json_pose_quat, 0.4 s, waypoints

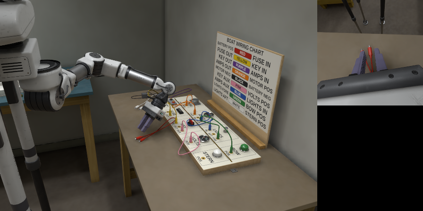R 607 157 50, -65 -20 -73, -29 96 0, 23. Base. Camera 351 -925 700, 27 86 -43, 95 -30 -1
{"arm": {"position": [0.607, 0.157, 0.050], "rotation": [0.362, 0.134, -0.921, 0.054], "gripper": 0.023}, "base": [0.000, 0.000, 0.000]}

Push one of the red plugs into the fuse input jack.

{"arm": {"position": [0.583, 0.150, 0.027], "rotation": [0.363, 0.123, -0.922, 0.050]}}
